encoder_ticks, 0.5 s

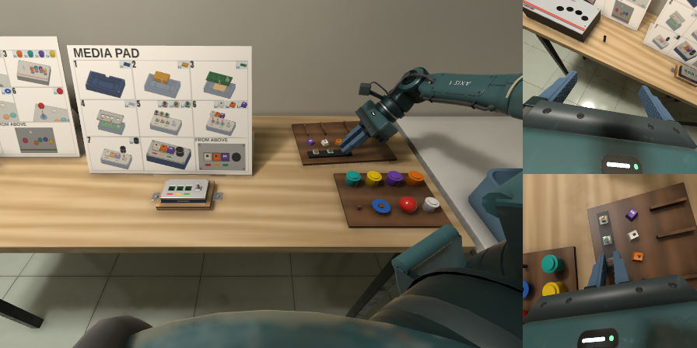R joints 98 79 -121 69 -40 67 -93, 452 -494 34, 24 54 -80, 91 -41 0, 14. L joints -4 56 36 132 -109 84 7, 415 377 208, 74 -19 -64, -25 -97 -1, 110. Torso joints 326. Base. Head -29 45. Camera 101 -39 456, 62 -34 -71, -48 -88 0
3167,2942,673,2831,1588,2807,992,14,1999,2685,2460,3549,812,3005,2132,110,326,0,0,2048,1719,2560

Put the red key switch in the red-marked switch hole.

3230,2967,707,2951,1503,2802,1136,0,1999,2685,2460,3549,812,3005,2132,110,326,0,0,2048,1719,2560
